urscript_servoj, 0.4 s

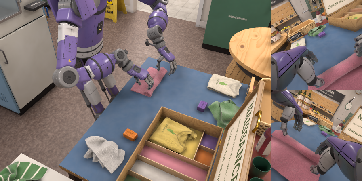R joints 35 46 -66 130 -8 -68 77, 355 -76 845, 13 17 -98, 99 8 14, 44, tips 16 20 124, 21 76 125, 4 82 125, -13 83 122. L joints 69 46 -87 120 18 -64 85, 414 75 855, -3 -16 -99, -100 9 2, 59, tips 15 -10 124, 21 -83 125, 4 -84 125, -12 -84 122. Torso joints 487. Base. Camera 765 -1006 1699, -33 67 -66, 89 45 0
servoj([0.6132, 0.8109, -1.1533, 2.2646, -0.1333, -1.1817, 1.3397]) # right
rq_move(139) # right
set_thumb([0.016, 0.020, 0.124]) # right
set_index([0.021, 0.076, 0.125]) # right
set_middle([0.004, 0.082, 0.125]) # right
set_ring([-0.013, 0.083, 0.122]) # right
servoj([1.2000, 0.8078, -1.5265, 2.0951, 0.3151, -1.1256, 1.4788]) # left
rq_move(99) # left
set_thumb([0.015, -0.010, 0.124]) # left
set_index([0.021, -0.083, 0.125]) # left
set_middle([0.004, -0.084, 0.125]) # left
set_ring([-0.012, -0.084, 0.122]) # left
set_torso([0.487])
set_base([0.000, 0.000, 0.0000])

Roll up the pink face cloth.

servoj([0.6373, 0.8057, -1.1426, 2.2808, -0.0788, -1.2168, 1.3161]) # right
rq_move(76) # right
set_thumb([0.015, 0.005, 0.124]) # right
set_index([0.021, 0.088, 0.125]) # right
set_middle([0.004, 0.088, 0.125]) # right
set_ring([-0.013, 0.089, 0.122]) # right
servoj([1.1999, 0.8073, -1.5268, 2.0940, 0.3154, -1.1252, 1.4785]) # left
rq_move(98) # left
set_index([0.021, -0.084, 0.125]) # left
